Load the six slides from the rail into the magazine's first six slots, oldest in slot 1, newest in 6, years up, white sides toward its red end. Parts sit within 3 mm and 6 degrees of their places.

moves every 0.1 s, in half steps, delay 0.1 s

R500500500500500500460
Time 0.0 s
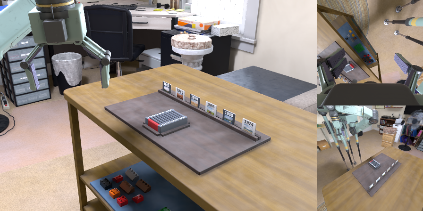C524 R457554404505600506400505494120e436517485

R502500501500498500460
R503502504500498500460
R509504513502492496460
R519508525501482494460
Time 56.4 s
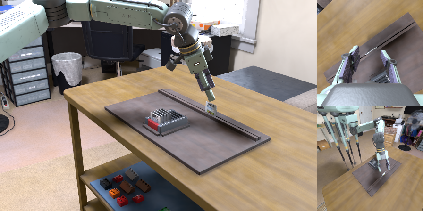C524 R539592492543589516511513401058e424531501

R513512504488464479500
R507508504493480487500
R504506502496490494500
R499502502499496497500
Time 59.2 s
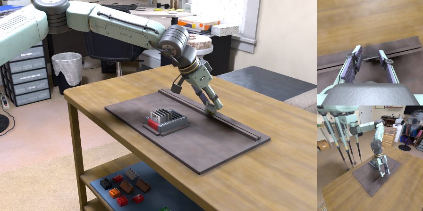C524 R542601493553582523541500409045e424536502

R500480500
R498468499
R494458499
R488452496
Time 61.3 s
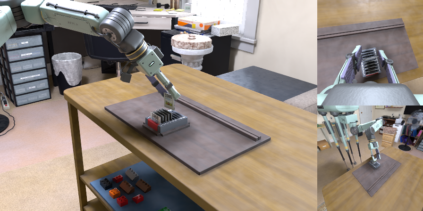C524 R508588481558580516540490409045e392534512

R500520500
R500520500
R500516500
R500512500
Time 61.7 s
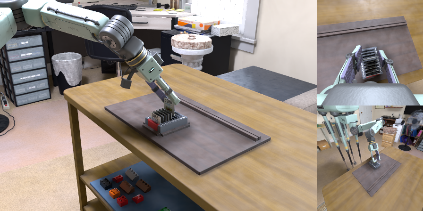C524 R508593481558580516540490409045e393536513

R497510501
R497510501
R499512502502500501500
R501512498505500503500
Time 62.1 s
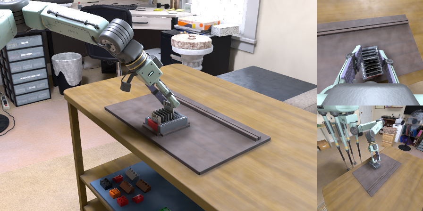C524 R508595481558580516540490409045e392537513

R503514495508500506500
R504514496510500507500
R504516496510500507500
R502516496507500504500
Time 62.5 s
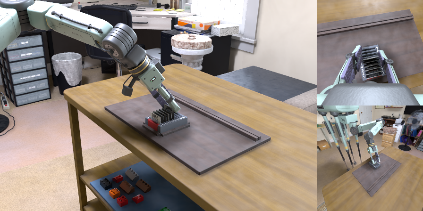C524 R509598480554581522540498408045e398536512

R501512498504500502500
R500508500e503498499
R500504500e501494498
R500502500
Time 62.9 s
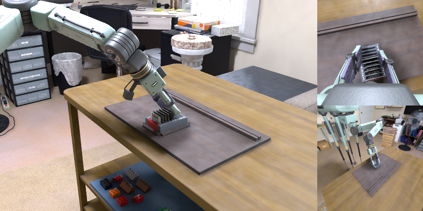C524 R509600480554581523540500408045e399536512

hold
hold
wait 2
R500502500500500500513
hold
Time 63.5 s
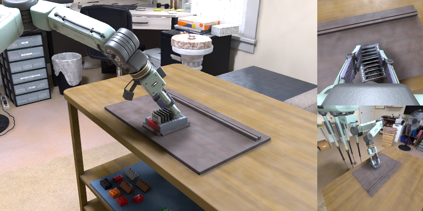C524 R509600480553581523540500408045e399536511

hold
hold
hold
hold
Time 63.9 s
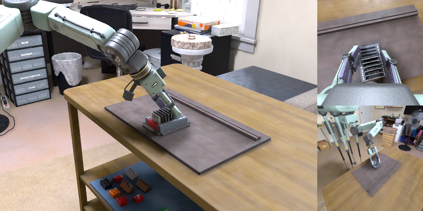C524 R509601480553581523540500408058e399536511

hold
hold
hold
hold
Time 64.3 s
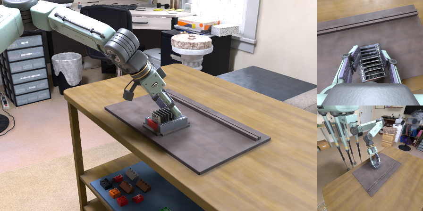C524 R509601480553581523540500408058e399536511

R500496500500500500540
R500492500500500500540
R500480500500500500540
R500468500500500500540
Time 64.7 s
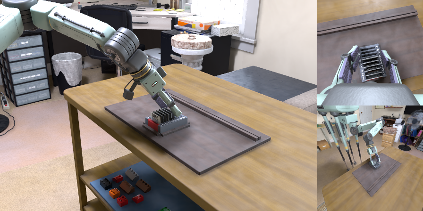C524 R509600480554581523540500408063e399535511

R498458499500500500540
R498454499500500500540e492474494
R496450498500500500533
R493450496e489490499
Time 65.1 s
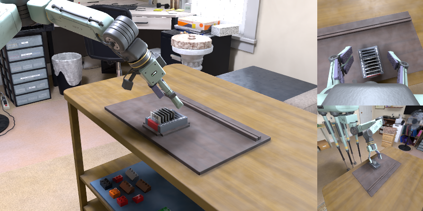C524 R509591480554581523540500408096e398531510

R488454496e491512504
R487458496e492506503
R488468496
R491480496
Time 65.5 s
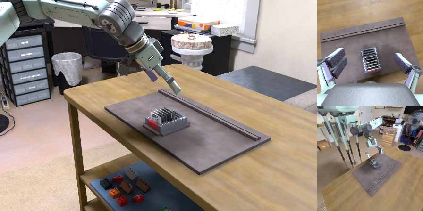C524 R506581479554581523540500408120e395531511

R495492497
R498498499
hold
hold
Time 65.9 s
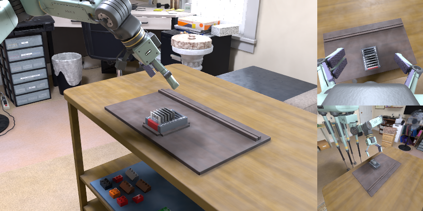C524 R505578479554581523540500408120e394530510

hold
hold
hold
hold
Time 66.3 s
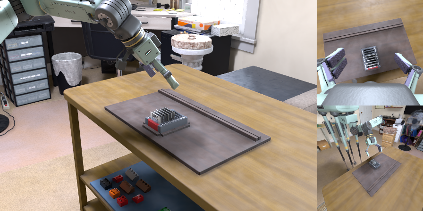C524 R505578479554581523540500408120e394530510

hold
hold
hold
hold
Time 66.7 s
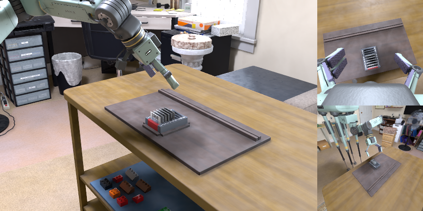C524 R505578479554581523540500408120e394530510

done
